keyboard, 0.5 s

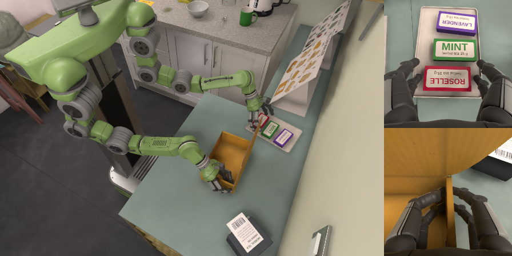R 118 939 373, 65 65 -40, -47 -8 -88, 2, tips 19 -8 145, 18 10 146, -18 9 145, -18 -10 145. L 329 948 728, 45 82 -36, -63 0 -78, 112, tips 18 64 146, 18 -64 146, -18 -64 147, -18 64 147. Base. Camera 976, -3 81 59, 100 4 0

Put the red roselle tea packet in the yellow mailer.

R> x2 L> x22 thumb 0 -8 -1 index 0 13 -1 middle 0 8 -1 ring 0 -8 -1
